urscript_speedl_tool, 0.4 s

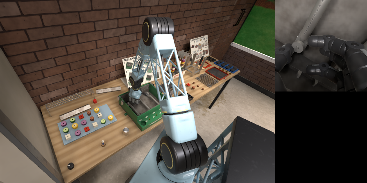R 61 905 848, 6 99 13, -39 14 -91, 54, tips 0 -70 174, 30 -15 154, 0 6 175, -30 -19 145. Base. Camera 947, 6 68 73, 100 -9 0

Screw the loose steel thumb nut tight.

speedl(in_tool([0.009, 0.001, -0.001, 0.00, 0.00, 0.00]), a=5)
rq_move(188)
set_thumb([0.000, -0.007, 0.000])
set_index([0.000, 0.000, 0.000])
set_middle([0.000, 0.000, 0.000])
set_ring([0.000, 0.000, 0.000])
set_base([0.000, 0.000, 0.000])
